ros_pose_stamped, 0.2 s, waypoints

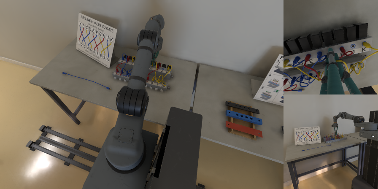R 138 -662 91, 0 1 -100, -86 -51 -1, 12. Base. Camera -37 100 796, 19 -54 -82, -95 -32 0
pose: {position: {x: 0.1381, y: -0.6619, z: 0.0910}, orientation: {x: -0.868, y: 0.496, z: 0.001, w: 0.006}}
gripper: {position: 0.0118}
base: {forward: 0.0000, left: 0.0000, turn_left: 0.000}

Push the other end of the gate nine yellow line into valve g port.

pose: {position: {x: 0.1381, y: -0.6619, z: 0.0855}, orientation: {x: -0.868, y: 0.497, z: 0.000, w: 0.005}}
gripper: {position: 0.0000}
base: {forward: 0.0001, left: 0.0000, turn_left: 0.000}
